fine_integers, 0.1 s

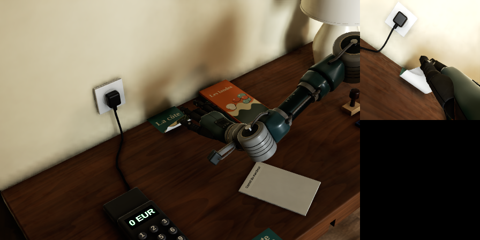R 706 -277 944, 35 -36 -86, 60 -62 51, 13, tips 55 104 74, 27 144 97, 4 120 123, -18 144 97, -40 123 85. Camera 579 653 1758, 15 -77 -62, -99 -15 -6
70647,-27728,94410,24456,9840,2720,1314,5516,10376,7439,2664,14370,9709,391,12011,12255,-1771,14439,9723,-3981,12300,8532

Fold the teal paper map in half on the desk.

71800,-28848,95657,24464,9824,2728,1313,5506,10382,7435,2667,14377,9719,383,12016,12249,-1760,14449,9706,-3977,12299,8535
